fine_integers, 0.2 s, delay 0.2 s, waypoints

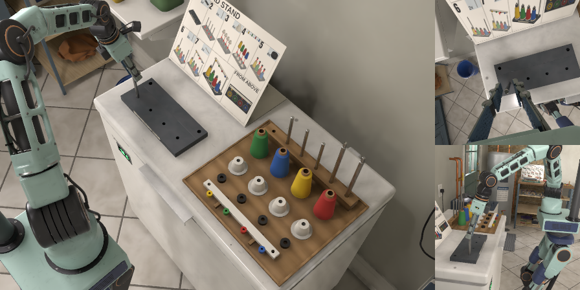R 491 380 144, 26 -2 -96, -8 -100 0, 30. Base. Camera -35 -553 1209, 40 42 -82, 72 -70 -1
49103,37955,14432,31048,-1295,4177,2964,0,0,0

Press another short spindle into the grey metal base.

49122,36541,22432,31011,-1282,4170,2964,13,-26,0
